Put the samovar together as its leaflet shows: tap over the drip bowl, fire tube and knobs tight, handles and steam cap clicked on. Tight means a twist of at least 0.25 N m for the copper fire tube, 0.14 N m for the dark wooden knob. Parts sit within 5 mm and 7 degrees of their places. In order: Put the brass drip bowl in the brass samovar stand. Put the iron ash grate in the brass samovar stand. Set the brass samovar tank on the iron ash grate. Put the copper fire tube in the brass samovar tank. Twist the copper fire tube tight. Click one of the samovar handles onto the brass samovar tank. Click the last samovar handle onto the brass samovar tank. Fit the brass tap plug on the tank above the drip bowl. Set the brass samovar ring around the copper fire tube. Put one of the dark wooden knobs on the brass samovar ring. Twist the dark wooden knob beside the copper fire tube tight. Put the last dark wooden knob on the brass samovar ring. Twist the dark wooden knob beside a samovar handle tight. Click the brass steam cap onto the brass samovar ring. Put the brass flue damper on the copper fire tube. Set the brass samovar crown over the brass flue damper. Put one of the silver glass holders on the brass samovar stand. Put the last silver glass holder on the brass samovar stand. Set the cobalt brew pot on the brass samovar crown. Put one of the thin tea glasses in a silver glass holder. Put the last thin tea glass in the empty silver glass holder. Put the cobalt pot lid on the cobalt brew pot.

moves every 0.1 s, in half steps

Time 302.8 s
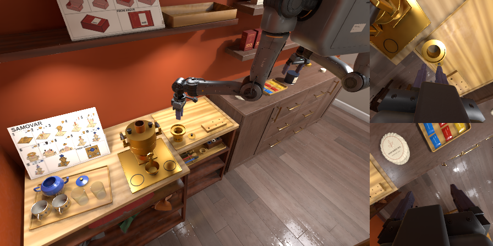C542 R684649548496599515598500522094e713610456 L500688470500600500533500595026e581612435

L572568526500494500500
L565574522500494500500
L555580520500494500500
L544586515500494500500
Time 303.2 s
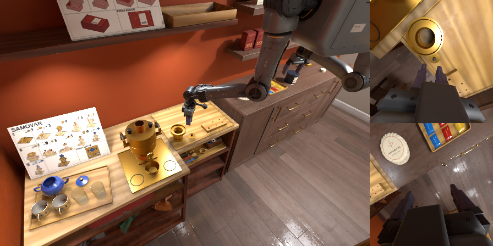C542 R684649548496599515598500522094e713610456 L513702475500600500529500596026e586612435

L532586512500494500500
L517570506
L506550501500496500500
L502524500
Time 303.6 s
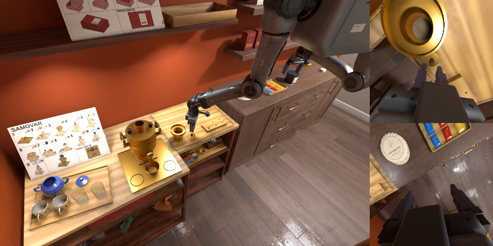C542 R684649548496599515598500522094e713610456 L519721477500600500525500597026e581611440

L500506500
L500500500
hold
L500500500502500500512
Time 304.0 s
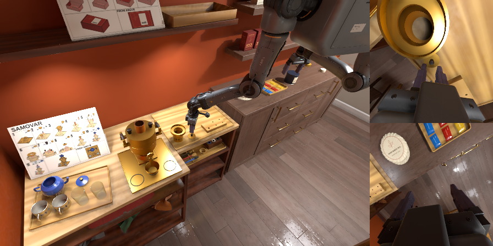C542 R684649548496599515598500522094e713610456 L519722477500600500524500597026e581611441

L500500500
hold
hold
hold
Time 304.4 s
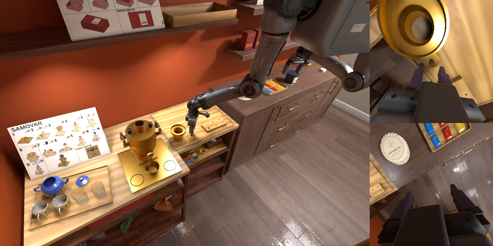C542 R684649548496599515598500522094e713610456 L519722477500600501524499597038e581611440

hold
L500502500
L500514500500502500500
L500530502
L500540502
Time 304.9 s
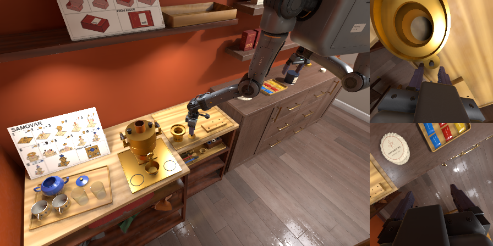C542 R684649548496599515598500522094e713610456 L519725477500600501525499597038e578611442

L500540502500500502500
L500532500
L500522500
L500512500
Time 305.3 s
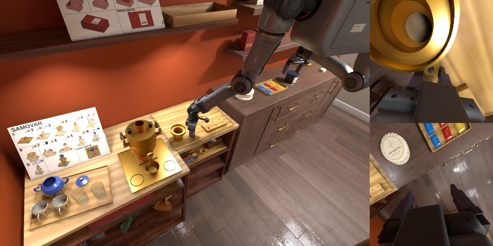C542 R684649548496599515598500522094e713610456 L519732477499600500525500597038e571610446

hold
L500500500
hold
L500500498500500500469
hold
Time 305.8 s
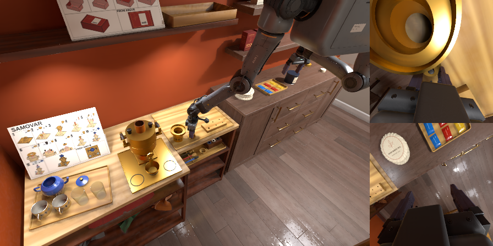C542 R684649548496599515598500522094e713610456 L519733477499600500525500597038e570610446

hold
hold
hold
hold
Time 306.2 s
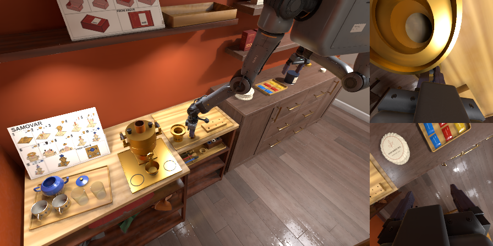C542 R684649548496599515598500522094e713610456 L519733477499600500525500597015e571610446

hold
hold
L500482500
L500458500500502500500
L498432500500504500500
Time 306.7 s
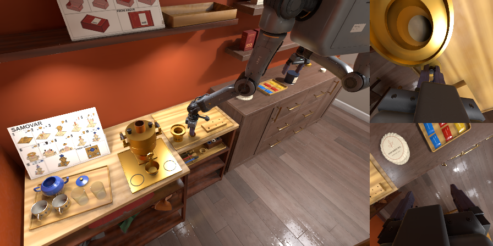C542 R684649548496599515598500522094e713610456 L519726477499600500526500597015e576611443

L496412499500506500500
L493402496500506500500
L487400493500506500500
L482398491499508498500
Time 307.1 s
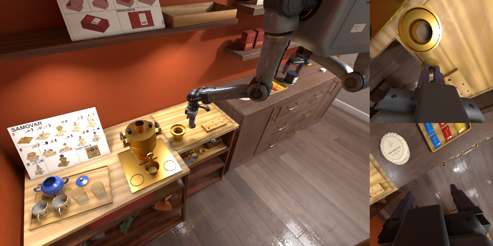C542 R684649548496599515598500522094e713610456 L517705476499600501530500595015e588611435

L474400487499508498500
L466404481500506500500
L459408475500506500500
L448416470500508500500
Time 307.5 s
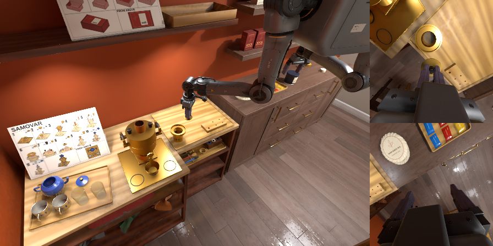C542 R684649548496599515598500522094e713610456 L509684471499600501535500594015e589611431

L435426465500508500500
L426442459500506500500
L419454455498506500500
L415462452498506500500
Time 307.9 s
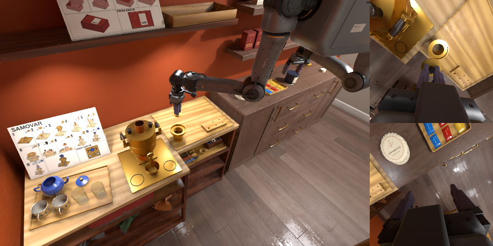C542 R684649548496599515598500522094e713610456 L493672462500600500540500592015e581612434

L413464451500506500500
L413466451500508500500
L413468451500508500500
L413468451500506502500
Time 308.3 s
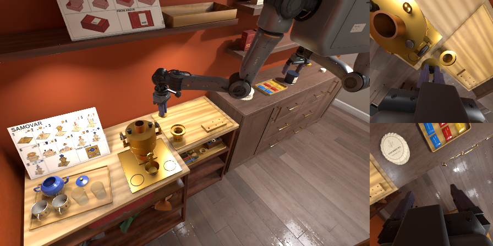C542 R684649548496599515598500522094e713610456 L473665451500600501545499589015e565610436

L415468452500506502500
L416470450500506500500
L414474450500506500500
L420488455500506502500
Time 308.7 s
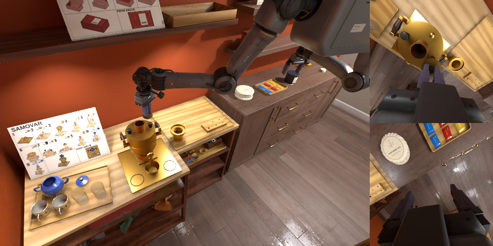C542 R684649548496599515598500522094e712610456 L454659440500600501549499587015e547603435

L433502463500506502500
L455516474
L476522488500502502500
L493518496
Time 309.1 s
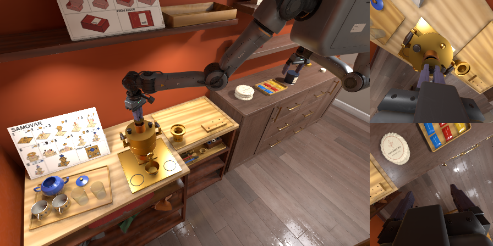C542 R684649548496599515598500522094e713610456 L446662436500600501552500586015e536598433

hold
hold
hold
L502502500
L500504500500500498500
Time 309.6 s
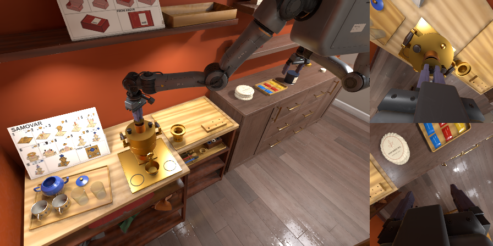C542 R684649548496599515598500522094e713610456 L446663436499600501552500586015e536598433

L500508500
L500508502
L502510500
L500510500502500500500
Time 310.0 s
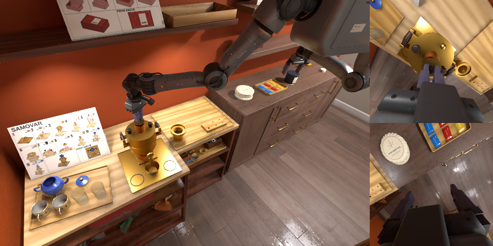C542 R684649548496599515598500522094e713610456 L446665436500600501552499586015e535597433

L498510500
L500510500
L500510500
L500510500
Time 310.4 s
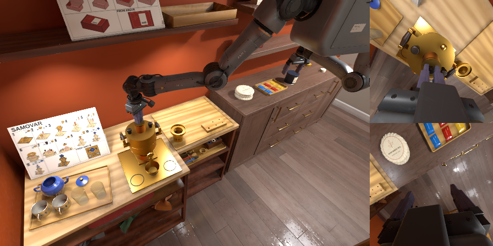C542 R684649548496599515598500522094e713610456 L446667436500600502552499586015e535597433

L500508500
L500504500
hold
hold
L500500500
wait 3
L500500500500500500521
hold
hold
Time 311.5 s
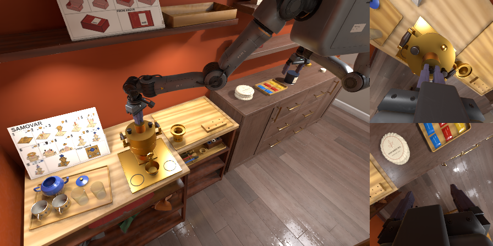C542 R684649548496599515598500522094e713610456 L446668436500600502552499586015e535597432

hold
hold
hold
hold
hold
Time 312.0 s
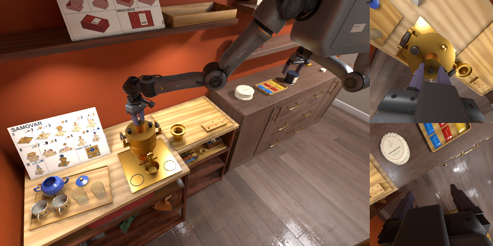C542 R684649548496599515598500522094e713610456 L446668436500600502552499586036e535597432

L500494500
L500478500
L504466501
L513460507
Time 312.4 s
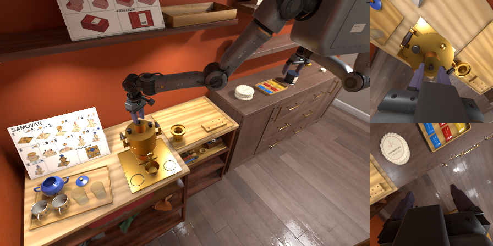C542 R684649548496599515598500522094e713610456 L446663436500600502552499586036e536597433

L527466515
L547482526
L565506537
L577530546499498498500
